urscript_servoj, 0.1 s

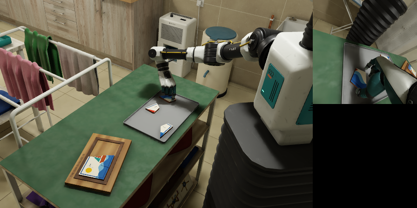R joints 10 56 53 82 -106 -135, 235 -582 34, 0 0 -100, -27 96 0, 43, tips 15 7 124, 15 86 125, 7 43 74, -10 40 66, -22 39 59. Torso joints 458. Base. Camera 521 627 909, -14 -78 -60, -99 15 4
servoj([0.1742, 0.9802, 0.9195, 1.4289, -1.8437, -2.3597])
rq_move(142)
set_thumb([0.015, 0.007, 0.124])
set_index([0.015, 0.086, 0.125])
set_middle([0.007, 0.043, 0.074])
set_ring([-0.010, 0.040, 0.066])
set_little([-0.022, 0.039, 0.059])
set_torso([0.458])
set_base([0.000, 0.000, 0.0000])

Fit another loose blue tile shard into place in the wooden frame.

servoj([0.2033, 0.9590, 0.8791, 1.3907, -1.8457, -2.3853])
rq_move(141)
set_little([-0.021, 0.039, 0.059])
set_base([0.000, 0.000, 0.0001])
